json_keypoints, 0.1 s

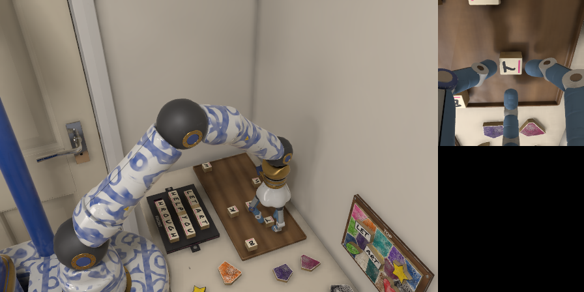R 539 119 38, 0 1 -100, 91 -42 0, 37, tips 0 -27 147, 23 14 147, -22 13 146. Camera 203 -620 934, 19 76 -62, 97 -25 -1
{"arm": {"points": [539.3, 118.2, 157.6, 513.7, 130.7, 37.6, 565.2, 106.9, 37.5], "thumb": [0.0, -26.5, 146.8], "index": [23.1, 13.6, 146.6], "middle": [-22.3, 12.9, 146.1]}}

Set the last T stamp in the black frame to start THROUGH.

{"arm": {"points": [539.3, 118.2, 150.3, 517.5, 129.1, 30.3, 561.6, 108.7, 30.3], "thumb": [0.0, -21.5, 146.8], "index": [19.1, 10.6, 146.6], "middle": [-19.3, 10.9, 147.1]}}
